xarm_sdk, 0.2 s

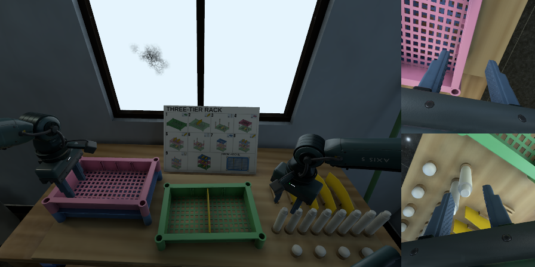R 327 -386 169, 0 1 -100, 92 39 0, 40. L 581 175 215, 0 0 -100, -92 39 0, 50. Base. Head -22 37. Camera 110 -32 673, 75 -29 -60, -37 -93 0
right.set_servo_cartesian([326.6, -385.7, 169.2, 179.8, -0.3, 112.9])
right.set_gripper_position(309)
left.set_servo_cartesian([581.2, 175.2, 215.2, -179.8, 0.0, -112.7])
left.set_gripper_position(389)
base.move(0.0, 0.0, 0.0)
head.move(-21.5, 36.7)

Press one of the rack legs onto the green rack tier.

right.set_servo_cartesian([324.0, -392.2, 163.1, 179.8, -0.3, 110.9])
left.set_servo_cartesian([581.4, 175.2, 215.0, -179.9, 0.0, -112.7])
base.move(-0.1, 0.0, 0.0)
